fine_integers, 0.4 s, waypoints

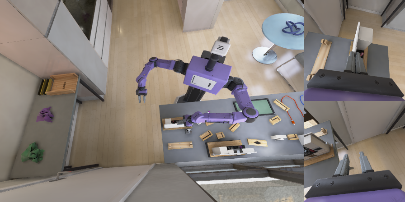R 488 -443 258, 63 23 -74, 34 -94 -1, 33. L 528 -56 198, 33 -57 -75, -87 -49 0, 6. Base. Camera 814 -71 1347, -31 -24 -92, -43 90 -9
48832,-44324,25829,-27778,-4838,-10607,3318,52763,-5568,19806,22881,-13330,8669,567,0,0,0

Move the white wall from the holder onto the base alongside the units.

48908,-44342,25791,-27819,-4695,-10677,3318,52783,-5590,18293,22907,-13344,8610,50,-1,0,-7
